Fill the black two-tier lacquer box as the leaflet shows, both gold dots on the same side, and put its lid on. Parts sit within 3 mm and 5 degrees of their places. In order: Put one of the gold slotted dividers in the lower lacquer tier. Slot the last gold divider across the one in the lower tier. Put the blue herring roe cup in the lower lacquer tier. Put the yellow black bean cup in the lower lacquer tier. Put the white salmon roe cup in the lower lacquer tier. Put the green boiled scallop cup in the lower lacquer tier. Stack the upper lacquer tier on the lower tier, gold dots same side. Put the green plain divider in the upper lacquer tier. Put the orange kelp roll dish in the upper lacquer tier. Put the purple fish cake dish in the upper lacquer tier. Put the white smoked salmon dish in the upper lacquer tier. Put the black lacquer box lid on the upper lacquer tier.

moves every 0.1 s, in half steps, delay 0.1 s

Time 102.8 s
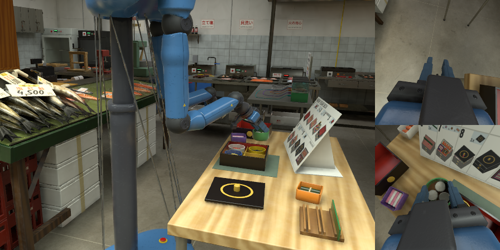C514 R592599617565567535546500411050e490575551 L548612758522569569595500470026e476574664

R465486406
R465488406
R467492407
R469500407
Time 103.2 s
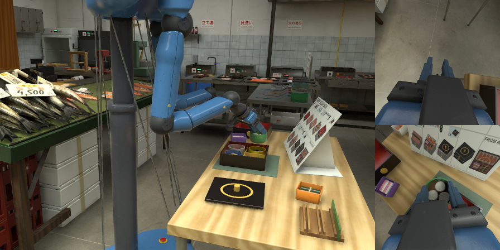C514 R584596596565567535547500412050e474573544 L548612758522569569595500470026e476574664

R471510417
R476518435
R486524460
R495526482500502500500
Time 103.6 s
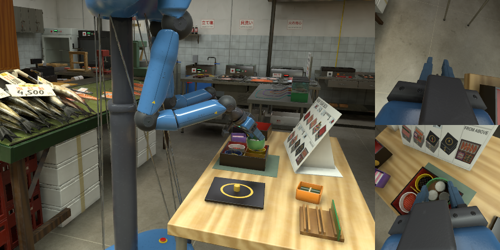C514 R579600582566567535547500411050e463570546 L548612758522569569595500470026e476574664

R498516495
R499504497
hold
R500498500
hold
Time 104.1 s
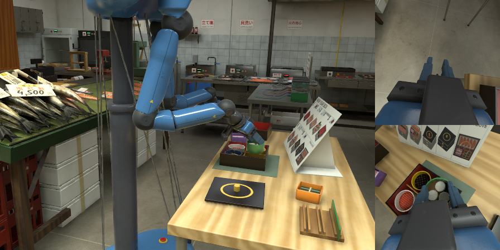C514 R579602582566567534546500411050e462570546 L548612758522569569595500470026e476574664

hold
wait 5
R500500500498500504500
R502504501497500505500
R502516501497500505500
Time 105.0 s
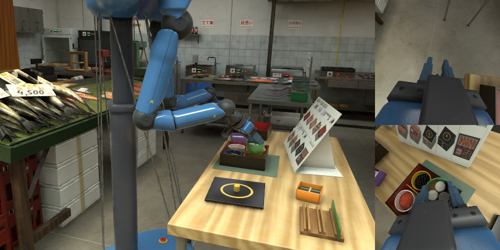C514 R579602582565568534546500411050e464571546 L548612758522569569595500470026e476574664

R502528501497500505500
R500536500
R498538499
R498536499
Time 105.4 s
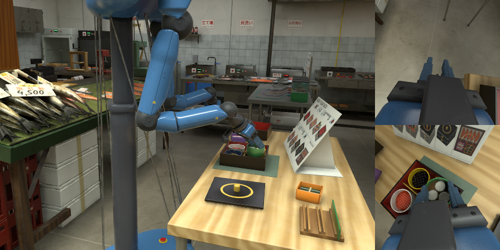C514 R580609582563571533546501411050e464571546 L548612758522569569595500470026e476574664

R498532499
R498524499
R498518499
R500514500
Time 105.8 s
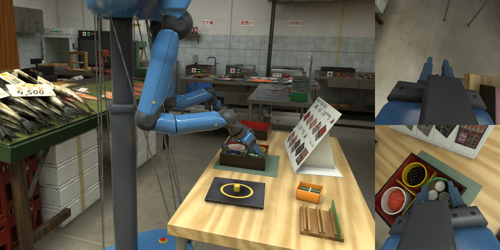C514 R580616582563571533546500411050e464571546 L548612758522569569595500470026e476574664

R500508500
hold
hold
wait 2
R498500499500500500490
